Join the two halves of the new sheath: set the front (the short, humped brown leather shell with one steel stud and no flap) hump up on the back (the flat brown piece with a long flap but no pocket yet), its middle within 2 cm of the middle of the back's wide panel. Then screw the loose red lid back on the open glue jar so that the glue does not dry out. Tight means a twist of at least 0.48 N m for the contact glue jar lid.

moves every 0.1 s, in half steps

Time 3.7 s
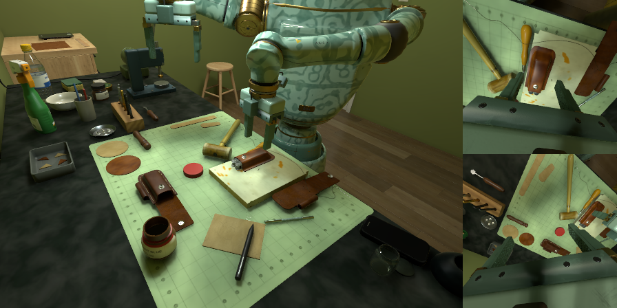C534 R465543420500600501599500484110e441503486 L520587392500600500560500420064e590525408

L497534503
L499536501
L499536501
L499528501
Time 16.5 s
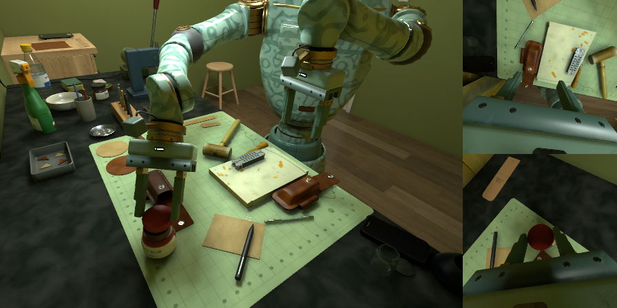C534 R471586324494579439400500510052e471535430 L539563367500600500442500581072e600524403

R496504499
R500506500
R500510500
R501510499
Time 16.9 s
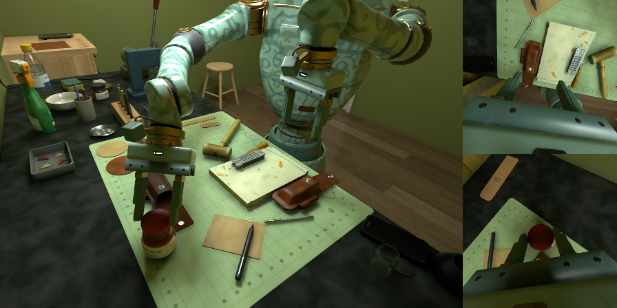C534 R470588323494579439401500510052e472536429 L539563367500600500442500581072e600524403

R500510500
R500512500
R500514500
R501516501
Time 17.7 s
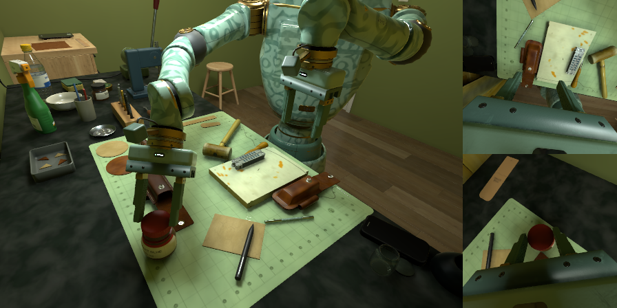C534 R470588323493578438401499510052e473536429 L539563367500600500442500581072e600524403

R500498503 L499500499
R500492503
R499490501
hold
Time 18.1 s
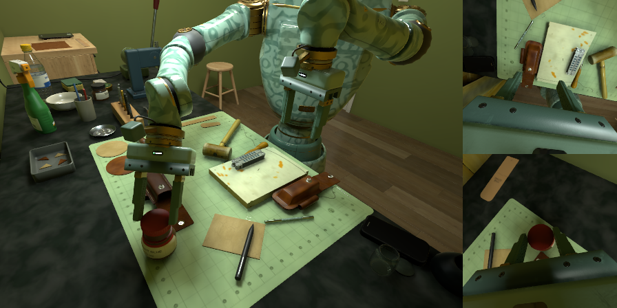C534 R470587323494579439401500510052e473536429 L539563367500600500442500581072e600524403

R499498501
R499504501
R501506501
R501508501
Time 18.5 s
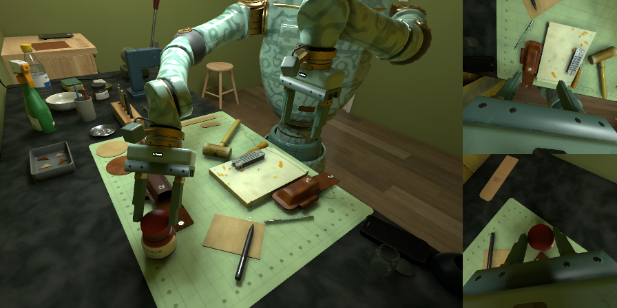C534 R470588323494579439401500510052e473536429 L539563367500600500442500581072e600524403

R500510500
R499512501
R501514501
R501512501
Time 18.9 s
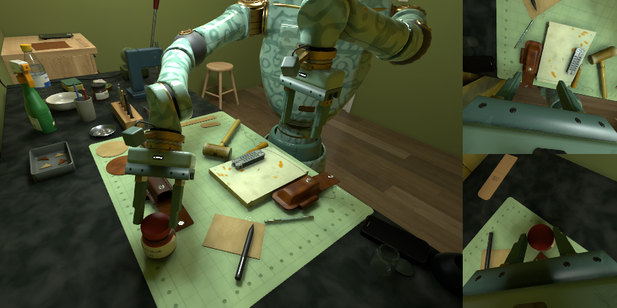C534 R470590323494579438401500510052e473537429 L539563367500600500442500581072e600524403

hold
hold
hold
R501504501500508500500
R500504500500518500500
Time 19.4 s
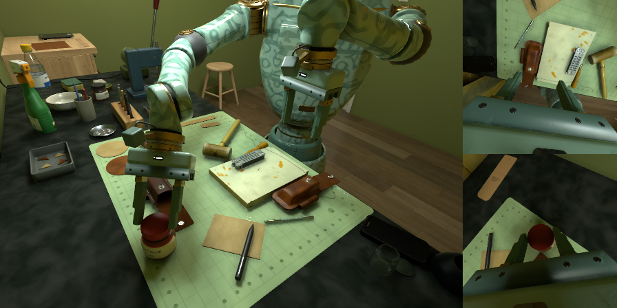C534 R470590323493578438401500511052e474537429 L539563367500600500442500581072e600524403

R500504500503528500500
R500504500503536500500
R499504501500540500500e525490484
R497504503500538500500
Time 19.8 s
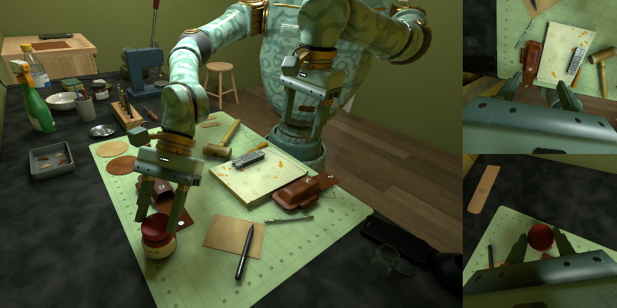C534 R470590323478579442407500536052e477535426 L539563367500600500442500581072e600524403

R500504503500532500500
R500504503500524500500
R501504501500514500500
hold
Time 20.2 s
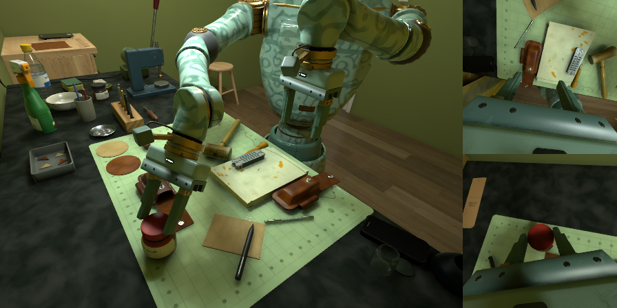C534 R470590323468578447415500552052e482535424 L539563367500600500442500581072e600524403

R500504500
R500504500501500499500
hold
hold
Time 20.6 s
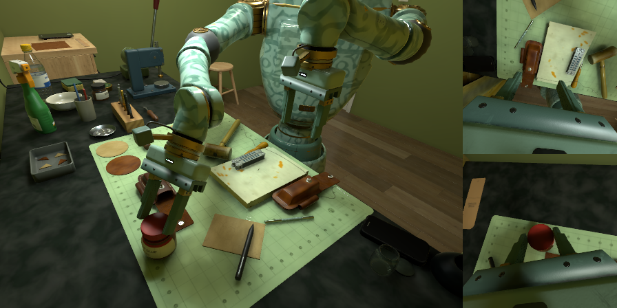C534 R469590323468579447415500553052e482535423 L539563367500600500442500581072e600524403

R501504501500500500530
hold
hold
hold
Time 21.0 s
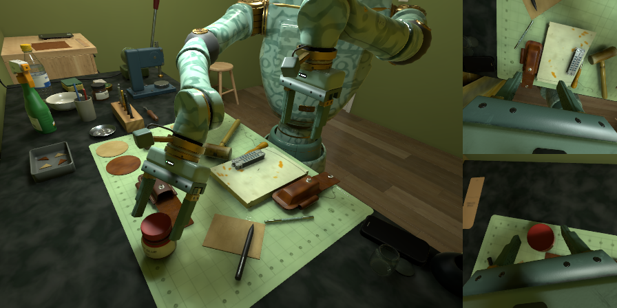C534 R470591323467579447415500553082e482535423 L539563367500600500442500581072e600524403

hold
R500498500495502503500
R499500499488504508500
R497504500480508514500
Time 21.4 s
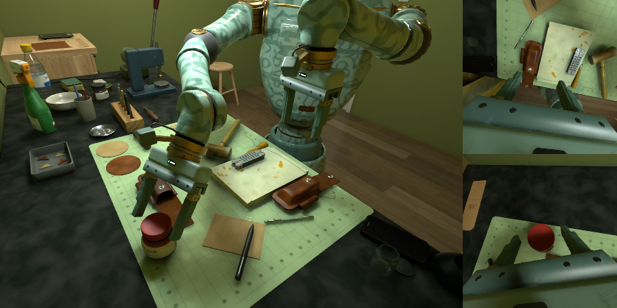C534 R469591323465575445416500554082e481536424 L539563367500600500442500581072e600524403

R497508500473512519500
R500514500469514523500
R499516499467514525500
R499518499469514526500
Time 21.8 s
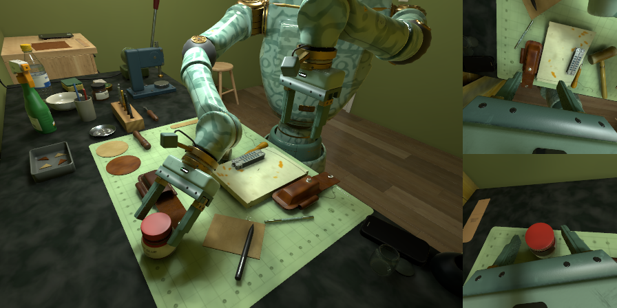C534 R469594323448555434421500562082e480541426 L539563367500600500442500581072e600524403

R497518500470512524500
R499518501477510520500
R499518501485506514500
R501514501
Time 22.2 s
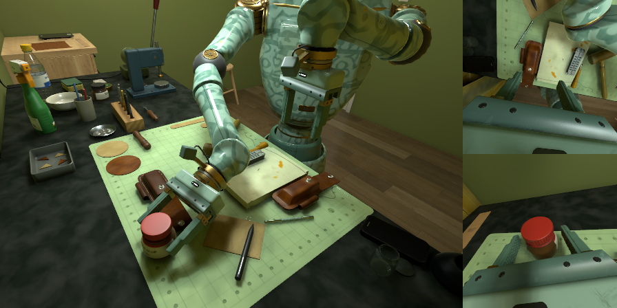C534 R468598323437535431426500567082e488548425 L539563367500600500442500581072e600524403

R501508501497502500460
R501502501500502500460
R499500501500500500460
R499500501500500500490
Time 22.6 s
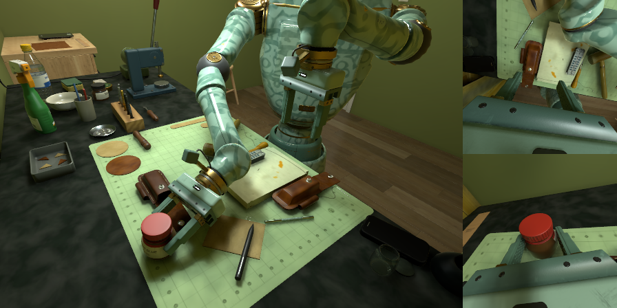C534 R469599323436534431427500568061e489549425 L539563367500600500442500581072e600524403

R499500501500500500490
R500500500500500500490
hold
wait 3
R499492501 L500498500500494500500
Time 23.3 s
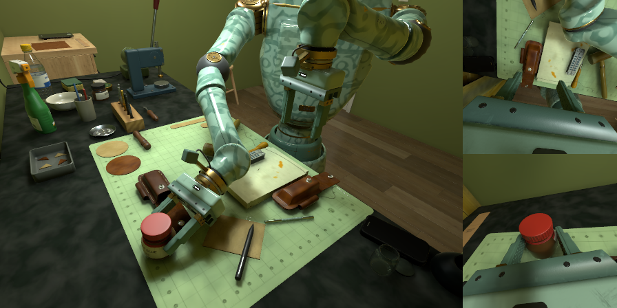C534 R468599323436534431427500568061e489550425 L539563367500600500441500581072e600524403

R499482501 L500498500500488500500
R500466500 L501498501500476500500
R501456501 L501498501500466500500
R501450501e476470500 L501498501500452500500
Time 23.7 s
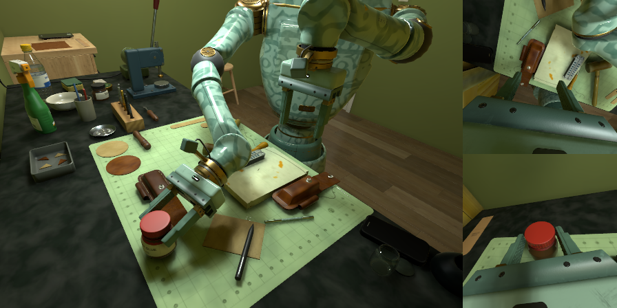C534 R468593323436534431427500568062e485547425 L539563367500600500429500570072e600524403

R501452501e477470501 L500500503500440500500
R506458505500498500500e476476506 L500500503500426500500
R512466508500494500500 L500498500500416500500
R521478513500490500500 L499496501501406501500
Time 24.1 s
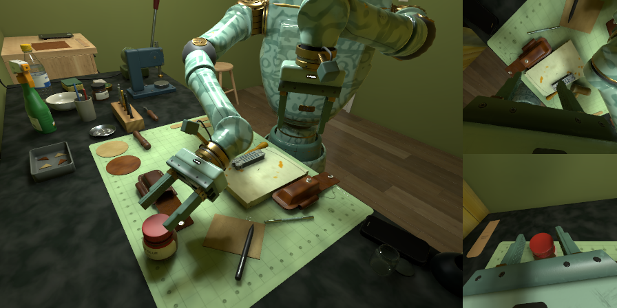C534 R470584324439534429424500565062e480541426 L539563367500600500401500515072e600521402

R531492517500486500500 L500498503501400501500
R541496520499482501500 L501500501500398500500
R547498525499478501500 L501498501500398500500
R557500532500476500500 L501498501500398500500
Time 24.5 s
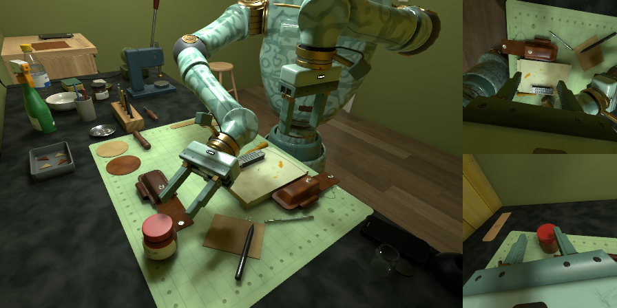C534 R479583329449534421416500554051e473540430 L539563367500600500418500442072e601519402

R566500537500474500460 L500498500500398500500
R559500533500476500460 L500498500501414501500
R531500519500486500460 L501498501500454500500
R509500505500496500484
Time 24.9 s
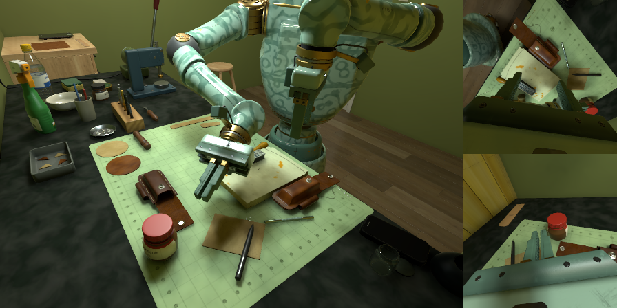C534 R489583334460534415409500542000e468540434 L539563367500600500455500410072e602516402

hold
hold
R500498503500502500540 L501498501500500500500
R496498504500508500540
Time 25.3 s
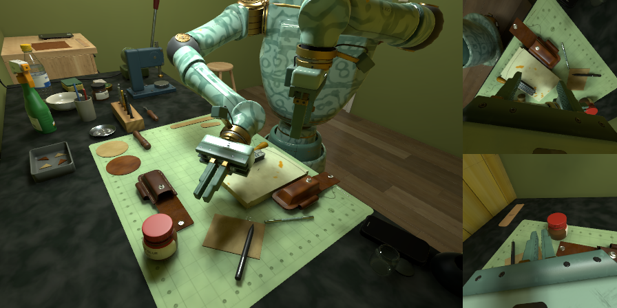C534 R489583334459534415410500543024e468540434 L539563367500600500455500410072e602516402

R490498505500514500540
R482500503500522500540
R472500499500528500534
R464508492500530500500
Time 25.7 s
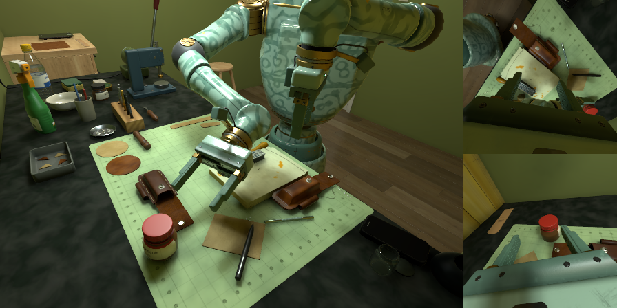C534 R484584334445534424419500558082e472542432 L539563367500600500455500411072e602516402

R458516484500528500500
R459528477500518500500
R463534470500510500500
R467538468
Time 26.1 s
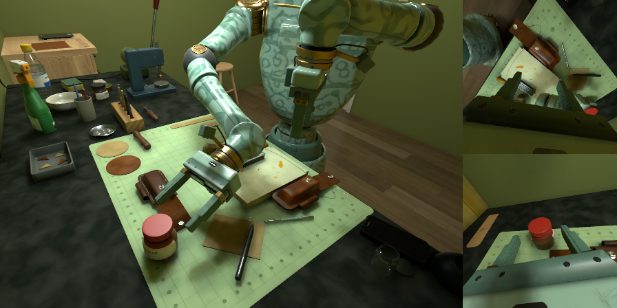C534 R475590328436534431427500568082e480546428 L539563367500600500455500411072e602516402

R470540468
R474540472
R480536477
R489526488
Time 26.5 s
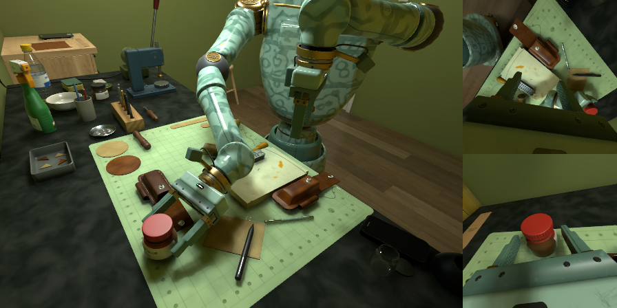C534 R470598323436534431427500568082e489549424 L539563367500600500455500411072e602516402

R496514496
R499504499
hold
R501500501
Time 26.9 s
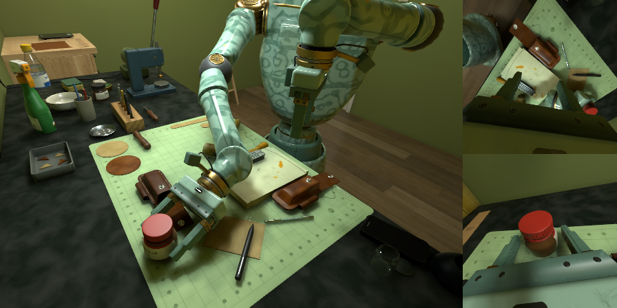C534 R470600322436534431427500568082e491550424 L539563367500600500455500411072e602516402

R501500501500500500460
R500498500500500500460
R500498500500500500460
R500498500500500500490
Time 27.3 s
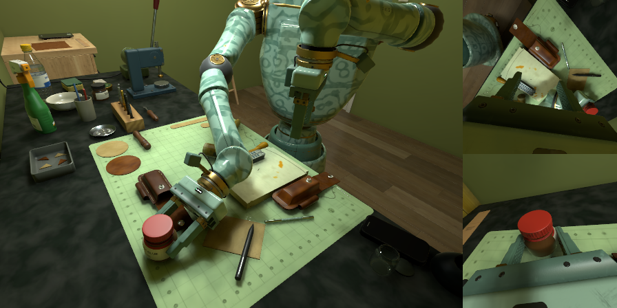C534 R470601322436534431427500568061e491551424 L539563367500600500455500411072e602516402

R500498503500500500490
R500498503500500500490
hold
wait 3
R500490500
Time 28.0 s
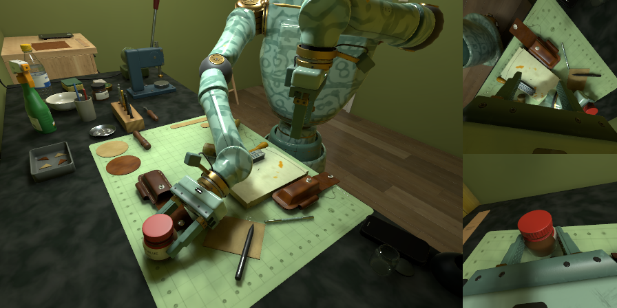C534 R470600322436535431427500568061e491551424 L539563367500600500455500411072e602516402

R500484500
R500476500
R501472501
R501474501
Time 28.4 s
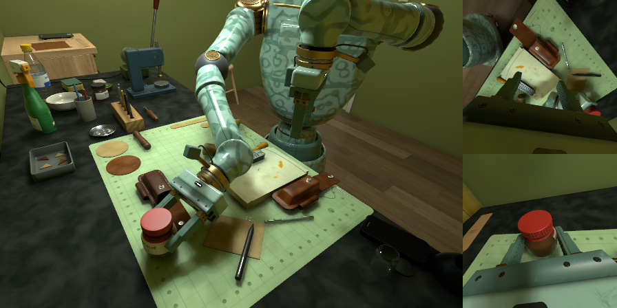C534 R470596322436535431427500568061e488548424 L539563367500600500455500411072e602516402

R500482503
R501488501
R500494500
hold
